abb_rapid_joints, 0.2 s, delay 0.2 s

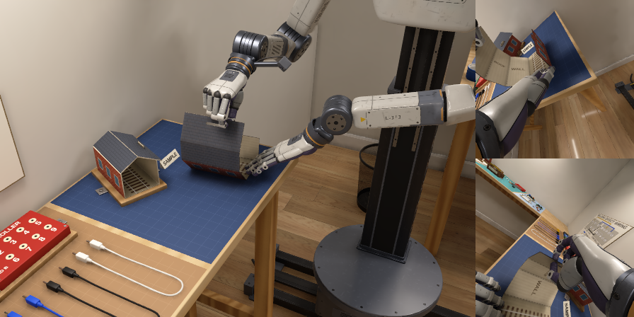R joints -13 25 11 120 23 -48 5, 502 -343 996, 40 0 -92, 92 0 40, 0, tips 19 38 106, 21 53 107, 6 45 63, -10 43 56, -22 42 51. L joints 48 -3 -91 70 50 -42 -3, 404 -209 841, 0 3 -100, -17 98 3, 30, tips 56 -104 74, 27 -144 96, 5 -155 101, -18 -145 98, -40 -123 85. Torso joints 849. Base. Camera 1329 124 1533, -74 -39 -55, -46 89 -1
T_ROB_R: MoveAbsJ [-13.0,25.1,10.6,120.2,23.4,-48.0,5.4], vmax, fine, tool0;
T_ROB_R: g_MoveTo 0.0;
T_ROB_R: Set_thumb [19.5,38.3,106.2];
T_ROB_R: Set_index [21.4,53.0,107.4];
T_ROB_R: Set_middle [6.1,44.9,62.9];
T_ROB_R: Set_ring [-9.8,42.6,55.7];
T_ROB_R: Set_little [-21.7,41.9,50.8];
T_ROB_L: MoveAbsJ [47.5,-2.7,-91.0,69.9,50.4,-42.5,-3.3], vmax, fine, tool0;
T_ROB_L: g_MoveTo 29.9;
T_ROB_L: Set_thumb [55.6,-104.2,73.9];
T_ROB_L: Set_index [26.8,-143.6,96.2];
T_ROB_L: Set_middle [4.5,-154.6,100.8];
T_ROB_L: Set_ring [-17.6,-145.1,97.6];
T_ROB_L: Set_little [-39.6,-122.5,85.0];
Set_torso [848.8];
Set_base [0.0,0.0,0.0];

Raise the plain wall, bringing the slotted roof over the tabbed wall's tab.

T_ROB_R: MoveAbsJ [4.1,29.4,3.2,111.1,27.1,-67.7,6.3], vmax, fine, tool0;
T_ROB_R: g_MoveTo 24.9;
T_ROB_R: Set_thumb [16.6,20.2,105.9];
T_ROB_R: Set_index [19.3,74.9,107.1];
T_ROB_R: Set_middle [6.1,44.9,69.3];
T_ROB_R: Set_ring [-9.8,40.3,62.1];
T_ROB_R: Set_little [-20.8,39.7,56.0];
T_ROB_L: MoveAbsJ [47.9,-3.9,-91.4,68.8,50.1,-45.7,-1.3], vmax, fine, tool0;
T_ROB_L: g_MoveTo 14.3;
T_ROB_L: Set_thumb [56.1,-103.4,74.7];
T_ROB_L: Set_index [26.9,-143.2,96.6];
T_ROB_L: Set_middle [5.2,-136.0,118.2];
T_ROB_L: Set_ring [-17.5,-144.6,98.0];
T_ROB_L: Set_little [-39.8,-122.8,85.6];
Set_base [0.0,-0.1,0.0];
